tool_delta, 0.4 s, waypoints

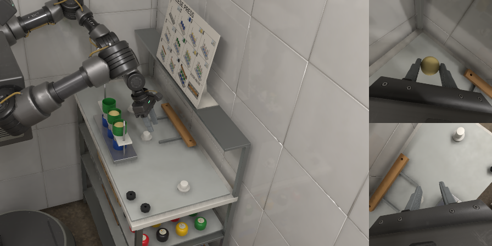R -29 1062 1370, 38 92 -12, -28 -1 -96, 44. L -145 1080 1775, 41 73 55, 81 0 -59, 46. Base. Camera 1219, 6 60 80, 100 -9 0

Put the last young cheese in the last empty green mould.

R579561569501475500500 L454538382475499527498 B500500500
